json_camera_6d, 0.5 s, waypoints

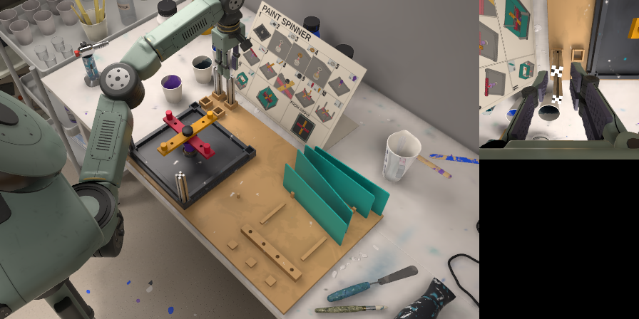R -31 -275 1483, 0 61 79, -73 55 -42, 33. Camera 1195, -1 -61 -80
{"arm": {"position": [-0.031, -0.275, 1.483], "rotation": [0.687, 0.575, -0.445, -0.727, 0.545, -0.417], "gripper": 0.033}}

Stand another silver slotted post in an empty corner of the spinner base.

{"arm": {"position": [-0.028, -0.244, 1.530], "rotation": [0.579, 0.647, -0.495, -0.815, 0.464, -0.347], "gripper": 0.033}}
